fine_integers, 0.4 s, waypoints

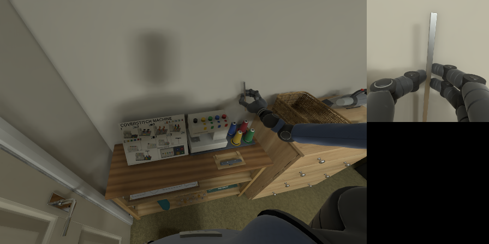R 795 -592 353, 100 -3 -4, -1 -93 38, 4, tips 0 -13 176, 15 14 177, -15 13 178. Base. Camera 133 -28 877, 69 -15 -71, -22 -98 -1
79516,-59171,35295,20494,3732,19488,395,0,-1288,17597,1517,1373,17731,-1517,1341,17791,0,0,0

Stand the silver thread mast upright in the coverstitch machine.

79937,-60021,24860,22639,-218,21601,0,0,619,16695,1517,-126,17070,-1517,-265,17097,1,-4,-1
